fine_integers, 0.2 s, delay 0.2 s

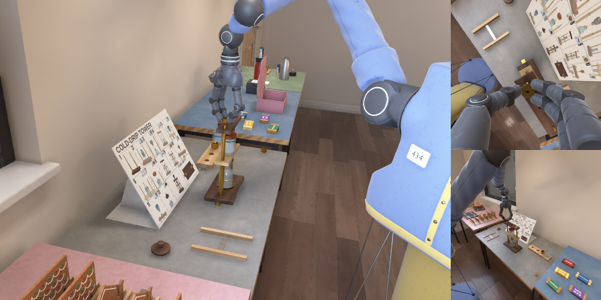R 438 -575 327, -1 0 -100, 26 -97 0, 15, tips 0 -18 175, 15 18 177, -15 20 177. Base. Camera 1035 494 744, -45 -80 -40, -88 47 6
43794,-57532,32654,-31112,-4060,85,1491,0,-1844,17538,1517,1824,17719,-1517,1970,17712,0,0,0

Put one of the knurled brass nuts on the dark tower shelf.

43962,-57501,31005,-31037,-4587,83,33,0,-807,17154,1517,982,17445,-1517,1185,17488,4,2,4
